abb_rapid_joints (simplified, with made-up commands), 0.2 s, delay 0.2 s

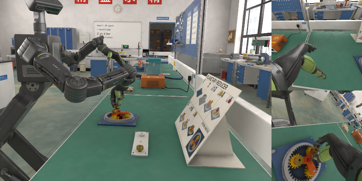R joints 54 37 -52 89 97 -91 -71, 434 -132 69, 0 1 -100, -43 90 1, 23, tips 15 28 124, 23 65 126, 7 66 125, -10 40 66, -21 39 60. L joints 22 69 0 127 74 -73 63, 438 273 253, 12 -53 -84, -98 -22 -1, 96, tips 15 12 123, 21 -106 124, 4 -106 125, -13 -107 122, -28 -104 102. Torso joints 403. Base. Camera 399 -1332 399, 11 97 -20, 99 -11 2
T_ROB_R: MoveAbsJ [53.5,36.5,-52.4,89.5,96.6,-90.6,-71.0], v10, fine, tool0;
T_ROB_R: g_MoveTo 22.9;
T_ROB_R: Set_thumb [15.2,27.7,124.1];
T_ROB_R: Set_index [23.5,65.4,125.6];
T_ROB_R: Set_middle [6.6,65.7,125.1];
T_ROB_R: Set_ring [-9.8,40.3,65.9];
T_ROB_R: Set_little [-21.0,39.3,59.8];
T_ROB_L: MoveAbsJ [22.1,69.0,-0.1,127.0,74.1,-73.3,62.5], v10, fine, tool0;
T_ROB_L: g_MoveTo 96.0;
T_ROB_L: Set_thumb [15.0,12.0,123.1];
T_ROB_L: Set_index [21.1,-105.6,124.2];
T_ROB_L: Set_middle [4.0,-106.2,125.3];
T_ROB_L: Set_ring [-12.6,-106.9,121.5];
T_ROB_L: Set_little [-28.1,-104.4,102.2];
Set_torso [403.1];
Set_base [0.0,0.0,0.0];

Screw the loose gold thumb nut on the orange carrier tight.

T_ROB_R: MoveAbsJ [55.4,33.9,-53.5,86.0,97.5,-96.1,-79.2], v80, fine, tool0;
T_ROB_R: g_MoveTo 6.8;
T_ROB_R: Set_thumb [15.5,32.3,123.6];
T_ROB_R: Set_index [23.2,60.1,125.0];
T_ROB_R: Set_middle [6.4,62.7,125.6];
T_ROB_R: Set_ring [-9.8,40.3,65.5];
T_ROB_R: Set_little [-20.7,39.2,60.0];
T_ROB_L: MoveAbsJ [22.0,69.1,0.1,127.2,74.1,-73.3,62.6], v10, fine, tool0;
Set_base [0.0,0.1,0.0];
